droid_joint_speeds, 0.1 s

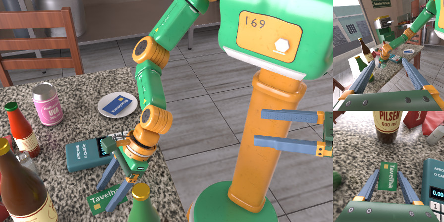R joints 40 23 -62 79 10 -75 -102, 484 -173 770, 54 -25 -80, -43 -90 0, 54. L joints -15 35 20 128 -69 74 -66, 295 87 998, 27 -94 -19, -96 -25 -15, 80. Torso joints 784. Camera 732 191 1402, -60 -45 -66, -60 80 -1

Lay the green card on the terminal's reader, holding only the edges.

[0.07, 0.11, 0.06, 0.36, 0.10, -0.30, -0.04, 0.39, -0.04, -0.01, 0.04, 0.03, 0.01, 0.01, -0.01, 0.00, 0.001]
